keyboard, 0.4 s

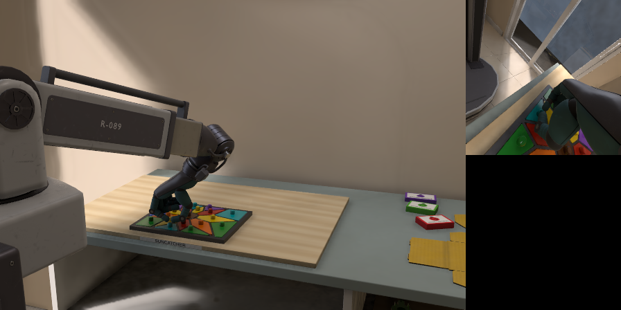R -153 460 1159, 0 100 0, -99 0 15, 0, tips 18 37 104, 20 55 102, 7 33 76, -8 30 69, -17 31 61. Base. Camera 489, 0 24 97, 100 0 0

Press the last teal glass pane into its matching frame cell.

> a1 r52 s2 z5 thumb 0 -10 1 index -1 12 3 middle 0 1 6 ring -1 1 8 little -1 1 6
